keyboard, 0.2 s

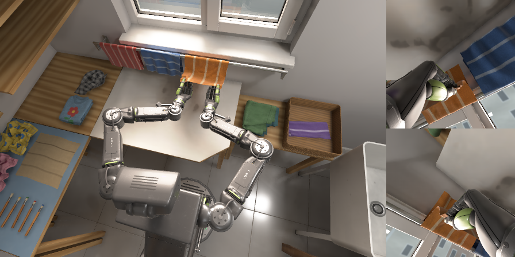R 77 881 614, 23 -39 89, 9 92 38, 0, tips 14 39 125, 18 50 125, 4 47 126, -12 47 122, -28 49 110. L -111 883 667, 23 -38 90, -10 -93 -36, 0, tips 14 -40 125, 22 -48 125, 4 -47 126, -13 -47 122, -28 -49 110. Base. Camera 1887, -6 92 39, 100 7 0

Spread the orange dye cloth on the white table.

R> a1 r6 s3 L> a1 r6 s3
